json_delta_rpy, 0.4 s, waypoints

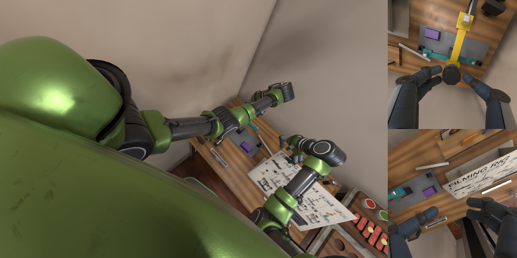R 524 -220 320, 5 -6 -100, -58 -81 2, 46, tips 0 -32 129, 12 31 131, -12 31 131. L 674 24 300, 1 -1 -100, 10 100 -1, 38, tips 0 28 145, 12 -27 146, -12 -27 146. Base. Camera 85 35 1029, 35 26 -90, 58 -81 0

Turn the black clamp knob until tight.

{"right": {"position": {"x": -0.2, "y": 0.3, "z": 0.2}, "thumb": {"thumb_x": 0.0, "thumb_y": -0.7, "thumb_z": -0.2}, "index": {"index_x": 0.0, "index_y": 0.1, "index_z": -0.1}, "middle": {"middle_x": 0.0, "middle_y": -0.6, "middle_z": -0.3}}, "left": {"position": {"x": -0.6, "y": 1.3, "z": 1.1}, "rotation": {"roll": 0.6, "pitch": 0.2, "yaw": 7.3}, "grip": 0.31, "thumb": {"thumb_x": 0.0, "thumb_y": 0.8, "thumb_z": 0.0}, "index": {"index_x": 0.0, "index_y": -0.3, "index_z": -0.1}}}
